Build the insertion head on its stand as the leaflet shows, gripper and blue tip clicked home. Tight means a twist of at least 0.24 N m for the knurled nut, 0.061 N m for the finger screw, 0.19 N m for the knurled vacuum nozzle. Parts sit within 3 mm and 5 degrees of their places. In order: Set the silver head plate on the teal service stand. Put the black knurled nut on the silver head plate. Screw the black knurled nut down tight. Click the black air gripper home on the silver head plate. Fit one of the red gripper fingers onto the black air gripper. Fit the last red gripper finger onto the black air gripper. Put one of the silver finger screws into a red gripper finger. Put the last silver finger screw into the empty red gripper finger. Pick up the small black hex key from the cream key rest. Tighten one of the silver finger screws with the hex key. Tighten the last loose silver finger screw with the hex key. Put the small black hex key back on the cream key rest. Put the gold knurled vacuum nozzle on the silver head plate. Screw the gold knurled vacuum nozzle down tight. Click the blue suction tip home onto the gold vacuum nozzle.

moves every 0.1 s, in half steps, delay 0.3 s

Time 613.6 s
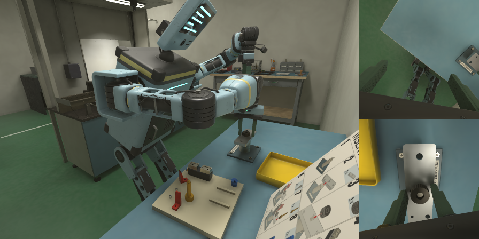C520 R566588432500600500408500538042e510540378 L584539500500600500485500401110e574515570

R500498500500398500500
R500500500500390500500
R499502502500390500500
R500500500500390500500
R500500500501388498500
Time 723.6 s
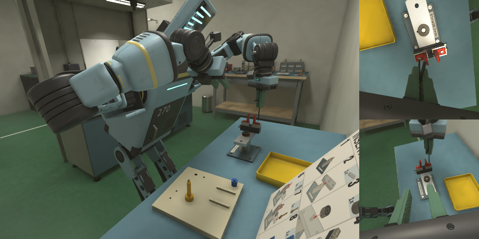C520 R533530407555561558576492436028e440523339 L580561439500600500458500591004e575494515

hold
L500502500500528500500
L499502497500562500500
L499502497502588501500
L499502497502606501500
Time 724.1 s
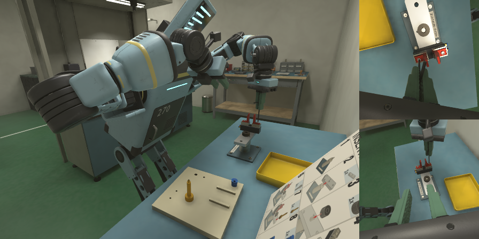C520 R533530407555561558576492436028e440523339 L580563439500600500461500592004e575495515

L498502499501614503500e512522503
L498502499501616503500
L498502499501616503500
L498502499501616503500
L498502499501616503500e509520501
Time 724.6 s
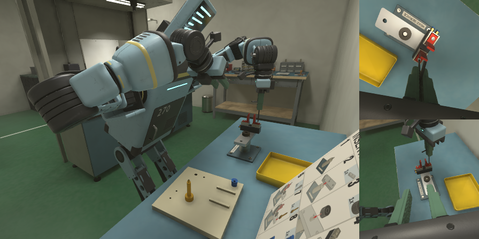C520 R533530407555561558576492436028e440523339 L580563438500600500549500587004e579501515

L498502499501614503500
L498502499501614503500
L498502499501616503500
L498502499501616503500e508520502
L498502499501616503500
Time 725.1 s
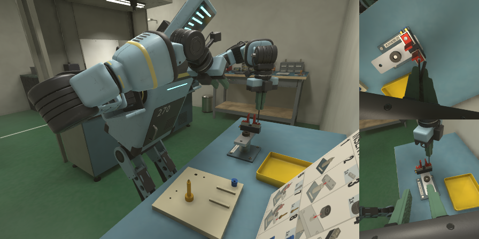C520 R533530407555561558576492436028e440523339 L580563438500600500600500497004e581507515

L498502499501616503500
L498502499501614503500e504514500
L497502501501614503500
L497502501501616503500
L499502502501616503500
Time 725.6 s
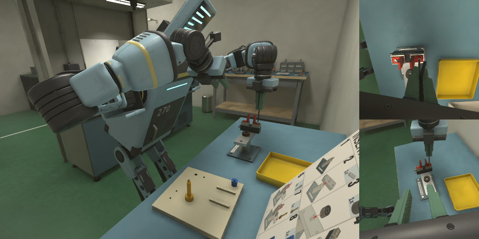C520 R533530407555561558576492436028e440523339 L580563438500600500543500410004e583512515

L500502500502614504500e503512502
L500502500503614502500
L499502502502612501500
L499502502502588501500
L500502500501560503500
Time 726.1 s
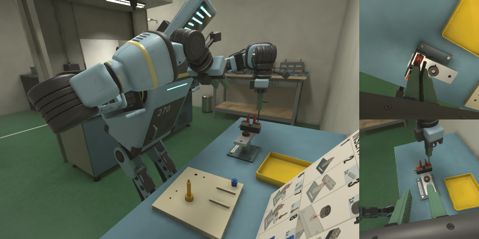C520 R533530407555561558576492436028e440523339 L580563439500600500440500420004e584516515

L500496500501524503500
L498490499500490500500
L497488501500460500500e496484500
L497492501500438500500e496482500
L500498500498414499500e496484502
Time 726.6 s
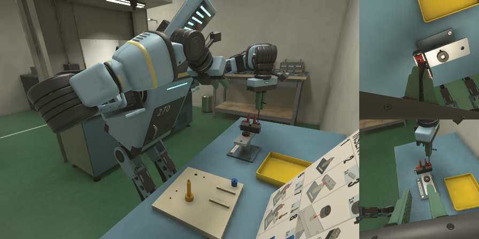C520 R533530407555561558576492436028e440523339 L580563439500600500407500464004e585518515

L501500498499396497500
L500502500498388499500
L499500497498386499500
L500498500498384499500e495482501
L500498500498386499500
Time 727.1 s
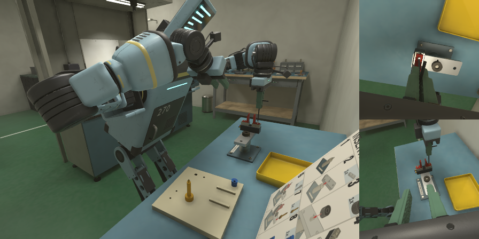C520 R533530407555561558576492436028e440523339 L579561439500600501457501410004e584513515

L500500500498386499500
L501500498498386499500e493480503
L501500498498386499500
L500500500498386499500
L500500500498386499500
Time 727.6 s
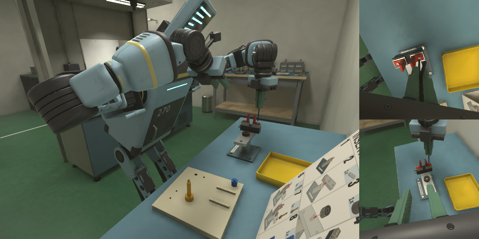C520 R533530407555561558576492436028e440523339 L579561438500600500560500420004e582509515

L502498501500384500500e490476501
L502500501500384500500
L500500500499386497500
L500500500499386497500
L500500500498386499500e488476500
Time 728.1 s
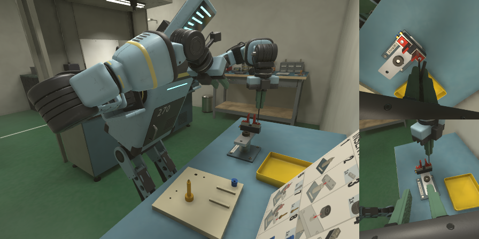C520 R533530407555561558576492436028e440523339 L580561438499600500599501516004e580504516

L502500501498386499500
L502500501498386499500
L500500500498386499500e484472495
L500500500498386499500
L499498502500386500500
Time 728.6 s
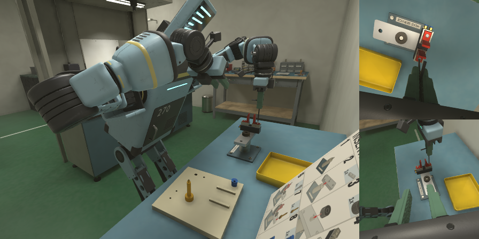C520 R533530407555561558576492436028e440523339 L580561438500600500532500595004e577498515

L499500502500390500500
L500500500498412499500e494492499
L500500500500440500500
L501502503500468500500
L501504503
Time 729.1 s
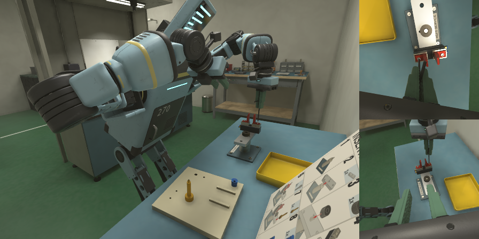C520 R533530407555561558576492436028e440523339 L580561438500600500434500575004e573492514

L500508500
L500510500
hold
L500504500
hold
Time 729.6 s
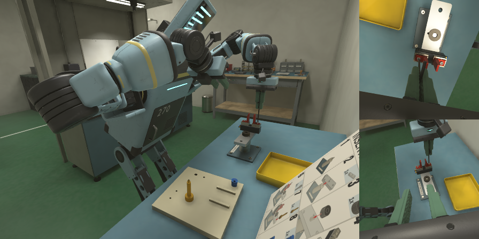C520 R533530407555561558576492436028e440523339 L580562439500600500420500560004e573492514

hold
L500502500502530501500
L500502500502562501500
L500502500502588501500
L500502500502608501500
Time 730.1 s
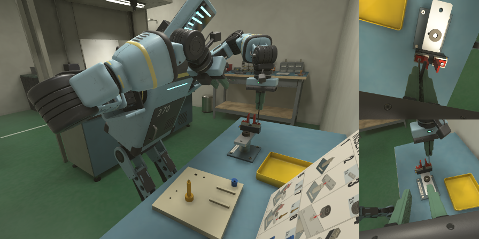C520 R533530407555561558576492436028e440523339 L580563439501600500426500567004e574493514

L500502500501616503500
L498502499501616503500
L498502499501616503500
L498502499502618501500e512524500
L498502499501618503500
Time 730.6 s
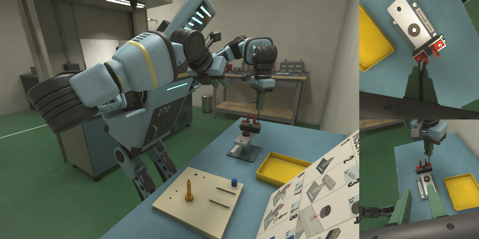C520 R533530407555561558576492436028e440523339 L580563439501600500514500599004e578500516

L498502499501618503500e509520501
L498502499501616503500
L498502499502616501500
L498502499501616503500
L498502499501616503500e507518497
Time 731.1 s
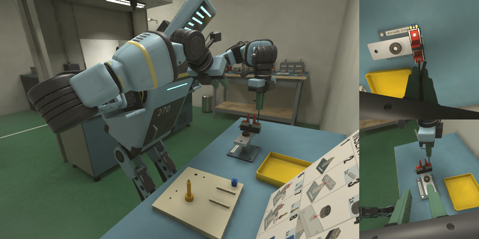C520 R533530407555561558576492436028e440523339 L580563438500600500595500532004e581506516

L498502499501616503500
L497502501502616501500
L497502501501616503500e505516499
L497502501502616504500
L497502501502616504500
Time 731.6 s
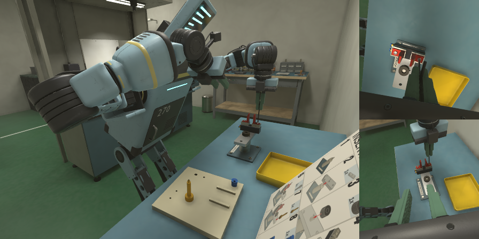C520 R533530407555561558576492436028e440523339 L580563438500600500571500430004e583511515

L497502501501618503500
L497502501501616503500e504514498
L497502501502616504500
L499502502503616502500
L499502502502612501500e503512499
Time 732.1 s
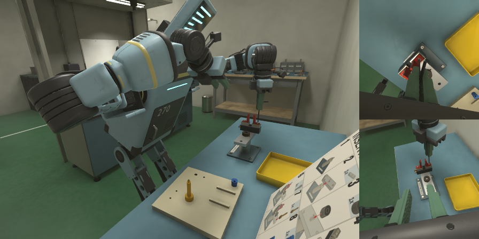C520 R533530407555561558576492436028e440523339 L580563439500600500470500405004e584515515

L499502502501590503500
L500502500501560503500
L498496499502524501500
L497488501502490501500
L497488501500460500500
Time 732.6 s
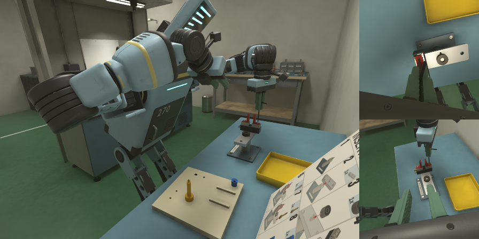C520 R533530407555561558576492436028e440523339 L580563439500600500407500464004e585519515

L497494501500438500500
L500500500500414500500e496486502
L501500498498396499500
L501498498498388499500
L500500500498386499500
